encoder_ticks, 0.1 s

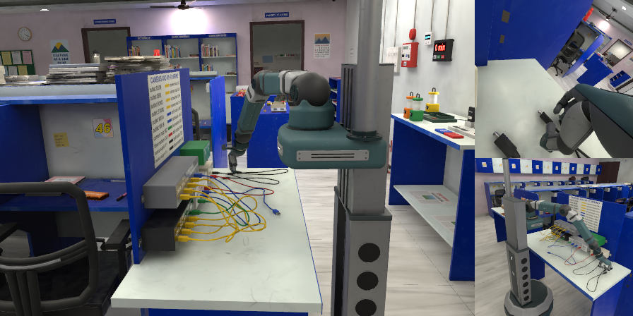R joints 67 82 57 4 10, 362 -655 15, 10 3 -99, 26 -96 0, 12, tips 17 28 105, 18 65 107, 6 44 73. Torso joints 768. Base. Camera 189 1177 546, 8 -97 -24, -100 -7 -3
2809,2981,2692,2095,2159,12,17,28,105,18,65,107,6,44,73,768,0,0,2048

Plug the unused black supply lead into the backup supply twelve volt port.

2809,3010,2663,2092,2161,11,17,27,105,18,64,107,6,44,74,768,0,0,2048
